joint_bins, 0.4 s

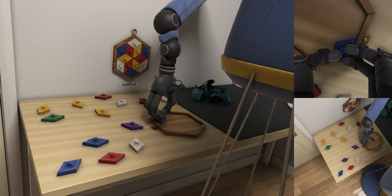R joints 87 28 -125 125 -60 -23 93, 491 -103 828, 0 2 -100, 2 100 2, 3, tips 0 -15 159, 15 12 160, -15 8 159. Torso joints 833. Base. Camera -49 601 1216, 62 -71 -34, -72 -69 12

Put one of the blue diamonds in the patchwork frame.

126 127 128 125 129 127 126 1 128 128 128 128 128 128 128 128 128 128 128 128 128
